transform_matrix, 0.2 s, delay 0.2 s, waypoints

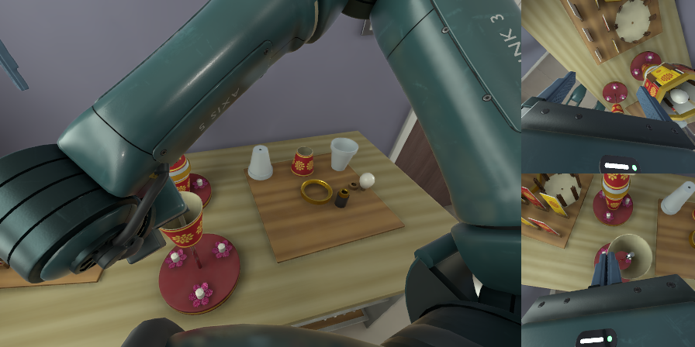R 355 32 215, 60 -4 -80, 16 -97 17, 2. L 523 211 373, 0 0 -100, 50 -86 0, 110. Base. Head -24 41. Camera 106 -34 485, 69 -30 -66, -40 -92 0
right matrix: 0.786 0.159 0.597 0.355 0.226 -0.973 -0.039 0.032 0.575 0.166 -0.801 0.215; gripper: 0.002
left matrix: 0.865 0.502 0.003 0.523 0.502 -0.865 0.002 0.211 0.003 -0.001 -1.000 0.373; gripper: 0.110
base: 0.000 0.000 0.000
head: -0.411 0.721

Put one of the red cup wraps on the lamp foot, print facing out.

right matrix: 0.802 0.099 0.590 0.355 0.177 -0.981 -0.075 0.032 0.571 0.164 -0.804 0.134; gripper: 0.000
left matrix: 0.865 0.502 0.002 0.523 0.502 -0.865 0.002 0.211 0.003 -0.001 -1.000 0.373
base: -0.001 0.000 0.000
head: -0.411 0.718
